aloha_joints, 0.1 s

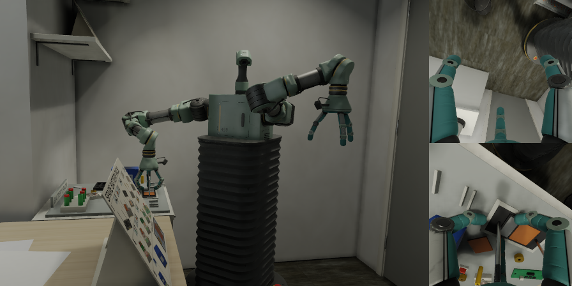R joints 58 70 -81 133 -142 98 172, 323 -316 31, 0 0 -100, 75 66 0, 53, tips 0 -35 136, 30 17 137, -30 17 137. L joints 99 1 65 106 17 143 101, 330 501 334, 0 0 -100, 0 -100 0, 142, tips 0 82 147, 71 -41 147, -71 -41 147. Torso joints 321. Base. Camera 1593 737 470, -86 -48 -13, -49 87 3
[1.729, 0.024, 1.137, 1.854, 0.298, 2.502, 1.761, 1.00, 0.000, 0.082, 0.147, 0.071, -0.041, 0.147, -0.071, -0.041, 0.147, 1.013, 1.217, -1.412, 2.315, -2.487, 1.718, 3.006, 0.37, 0.000, -0.035, 0.136, 0.030, 0.017, 0.137, -0.030, 0.017, 0.137, 0.321, 0.000, 0.000, 0.000]

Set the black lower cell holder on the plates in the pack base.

[1.729, 0.024, 1.137, 1.854, 0.298, 2.503, 1.761, 1.00, 0.000, 0.082, 0.147, 0.071, -0.041, 0.147, -0.071, -0.041, 0.147, 1.026, 1.222, -1.404, 2.325, -2.476, 1.734, 3.000, 0.39, 0.000, -0.035, 0.137, 0.032, 0.018, 0.138, -0.031, 0.018, 0.138, 0.321, 0.000, 0.000, 0.000]
